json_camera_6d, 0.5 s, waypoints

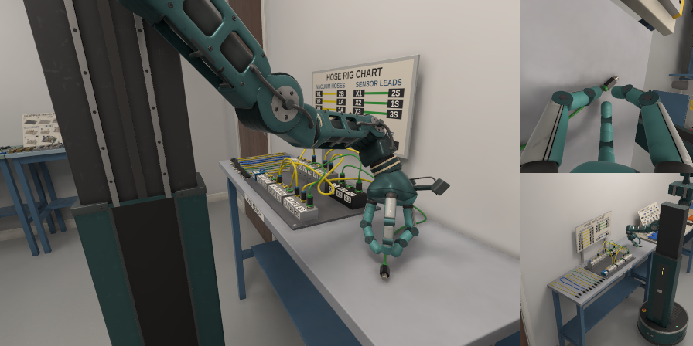R 250 147 523, -21 94 -27, -97 -23 -7, 19, tips 0 -17 152, 15 9 152, -16 9 152. Base. Camera 1230, -6 -95 -30
{"arm": {"position": [0.250, 0.147, 0.523], "rotation": [0.125, -0.249, -0.961, -0.970, -0.233, -0.066], "gripper": 0.019, "thumb": [0.000, -0.017, 0.152], "index": [0.015, 0.009, 0.152], "middle": [-0.016, 0.009, 0.152]}, "base": [0.000, 0.000, 0.000]}

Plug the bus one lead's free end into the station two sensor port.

{"arm": {"position": [0.246, 0.180, 0.525], "rotation": [0.126, -0.253, -0.959, -0.970, -0.234, -0.066], "gripper": 0.018, "thumb": [0.000, -0.017, 0.152], "index": [0.015, 0.009, 0.152], "middle": [-0.015, 0.009, 0.152]}, "base": [0.001, 0.000, 0.000]}
